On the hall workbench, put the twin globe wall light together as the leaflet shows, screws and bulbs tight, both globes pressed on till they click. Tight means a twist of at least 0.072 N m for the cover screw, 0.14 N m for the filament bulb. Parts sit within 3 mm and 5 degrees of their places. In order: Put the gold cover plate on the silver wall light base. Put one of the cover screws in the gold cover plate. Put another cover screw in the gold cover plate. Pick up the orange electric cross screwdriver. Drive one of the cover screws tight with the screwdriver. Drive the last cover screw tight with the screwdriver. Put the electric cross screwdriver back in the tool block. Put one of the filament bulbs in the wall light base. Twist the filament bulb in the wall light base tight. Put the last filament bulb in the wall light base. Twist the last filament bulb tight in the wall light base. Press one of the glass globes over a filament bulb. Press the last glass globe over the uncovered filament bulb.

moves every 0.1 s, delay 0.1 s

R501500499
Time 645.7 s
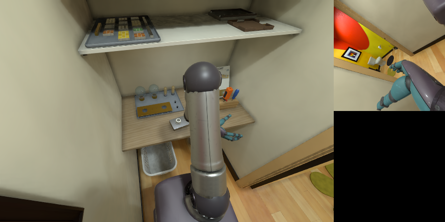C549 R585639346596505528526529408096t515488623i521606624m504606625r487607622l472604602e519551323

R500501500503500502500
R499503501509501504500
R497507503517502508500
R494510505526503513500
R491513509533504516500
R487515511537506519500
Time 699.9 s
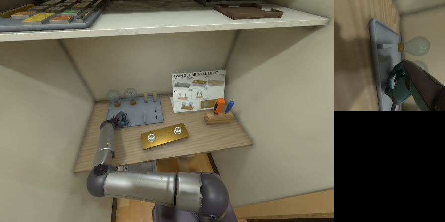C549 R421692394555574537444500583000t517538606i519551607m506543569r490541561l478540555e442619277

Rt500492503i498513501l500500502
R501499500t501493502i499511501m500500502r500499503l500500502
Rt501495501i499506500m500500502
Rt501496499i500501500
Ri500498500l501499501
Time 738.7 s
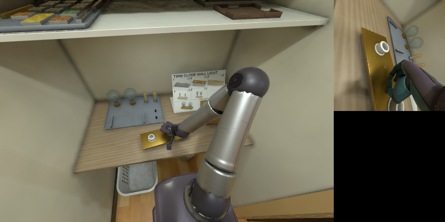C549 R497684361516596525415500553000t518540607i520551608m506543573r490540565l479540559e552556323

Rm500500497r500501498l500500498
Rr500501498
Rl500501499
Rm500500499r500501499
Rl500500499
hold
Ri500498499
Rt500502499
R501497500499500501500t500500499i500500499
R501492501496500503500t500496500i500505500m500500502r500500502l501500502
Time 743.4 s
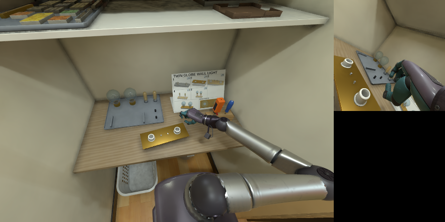C549 R520657371447578533433438541009t518530606i518564608m507543575r490540566l479539559e615613274

hold
Rt500498504i500503505m499500503
Rt500488513i499514514m499502518
Rt501472518i500529517m498522540
Rt501467513i503533511m500547546
Rt499472504i505523503m501559530
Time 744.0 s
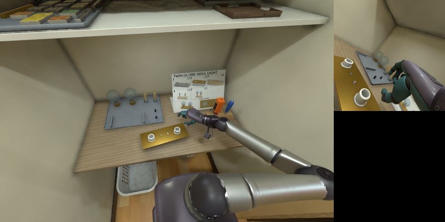C549 R520657371447578533433438541044t518511623i517587625m505553606r490540566l479539559e615613274

Rt497485499i506510499m502537510
Rt497492498i504505499m501521500
hold
hold
hold
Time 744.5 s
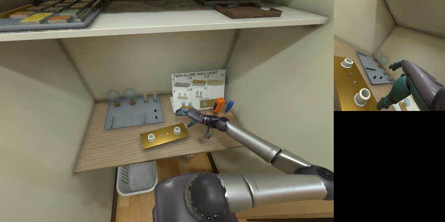C549 R520657371447578533433438541096t515488623i523604625m506606626r490540566l479539559e615613274

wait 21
R505495501498505498500t500511502i500491501m500490500
R512489504496509496500i500488501m500488500
R526483510495515493500m500489500
R539478515494519492500t500505500
R553474521493523491500t500504500i500502499m500495500
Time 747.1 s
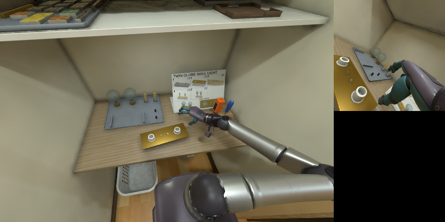C549 R525654373454582535435442550080t515498625i523592626m506594625r490540566l479539559e614606273

R562470525491525491500t500504500i500499500
R567466527489525490500t500504501i500499500m500498500
R568463528487525490500t500515500i500492500m500493499r500501498l500501498
R567461528485524490500t500503500i500501500m500498500r500500501l500501500
R566460529483524490500t500512499i500496500m500493499r500500499l500500499
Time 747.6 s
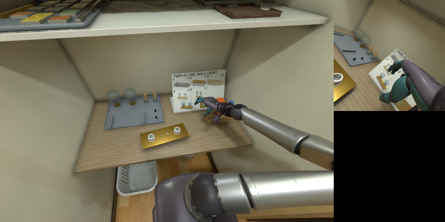C549 R550643382476591534449459576063t515510625i523588626m506587625r490540565l479539558e605577268

R564459529481524490500t500493499i500502499m500504500r500500501l500500501
R561459528479523490500
R552464524480521491500r500500501
R542472519483518493500
R529485513486515495500
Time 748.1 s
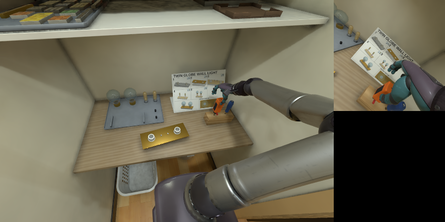C549 R575629392495599512472487595070t515505624i523590625m506590625r490540566l478539559e580549278

R520496508489512496500
R511501504493508498500t500499500
hold
R502500499499502499500
hold
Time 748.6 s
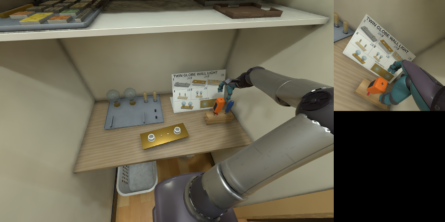C549 R582628395499600501485499599072t515503624i523590625m506591625r490540566l478539559e571545287

hold
R499500499
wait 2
R499511498500501500500t500506500i500494500m500495500
R498524498
R498539498499501500500t500506500i500494500m500495500
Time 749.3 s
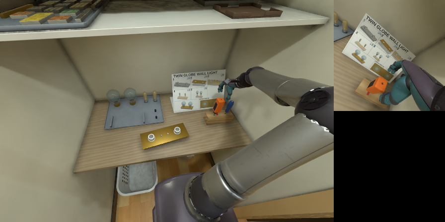C549 R582628395500600501485499599070t515504624i523589625m506590625r490540566l478539559e571544287

R498547499499501500500t500505500i500494500m500495500
R499545499t500505500i500495500m500495500
R499538499t500505500i500495500m500495500
R499524499t500504500i500495500m500495500
R499513498t500504500i500495500m500495500
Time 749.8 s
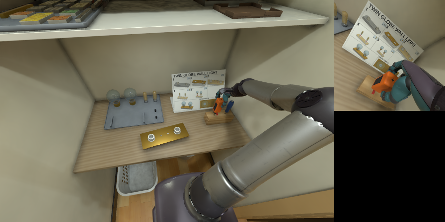C549 R581644394500600499486501599052t515513624i523579625m506581625r490540566l478539559e575549292

R499505498t500504500i500495500m500495500
Rt500504500i500496500m500495500
Rt500504500i500501500m500495500
Rt500504500m500495500
Rt500499500i500501500m501500500
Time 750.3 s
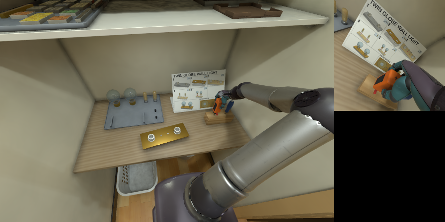C549 R581648394500600500486500599041t515518624i523574625m506574625r490540566l478539559e576550293

Rt500509499i500494500m500496499r500500499l501500499
Rt501520496i499488499m500490497r500500497l501500497
Rt502528492i499486497m499486495
Rr500500497
Rt502528492i499485496m499485495r500500497l500500498
Rl500500498
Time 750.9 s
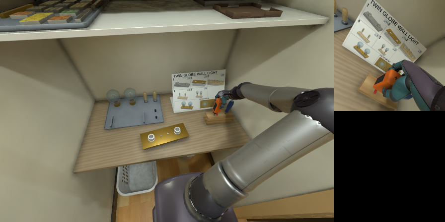C549 R581648394500600500486500599036t515521624i523573625m506573625r490540563l479539557e576550293

Rt501520495i499489498m500489497r500500497l500501498
Rr500500497l500501498
Rl500501498
R500499499r500501497l500501498
R500498499
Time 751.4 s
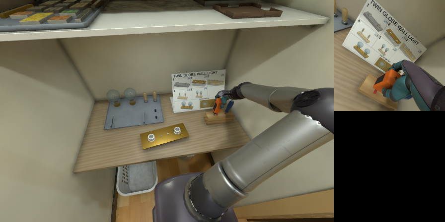C549 R581648394500600500486500599037t515521624i524572625m507573625r490540559l479541553e576550293

hold
Rr499501499l500501499
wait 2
R500489498r500502499
R500479498
R500465499
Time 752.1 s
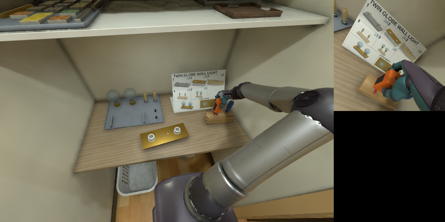C549 R581647394500600499486501599037t515521624i524573625m507573625r490542556l478542551e576550293

R499456499t502520495
R498453499500501500500t502523494i499488497m499488496
R496457499500502500500t502525493i499486497m499486496
R489466500500504500500t502528491i498485496m499485495
R479475502500506500500
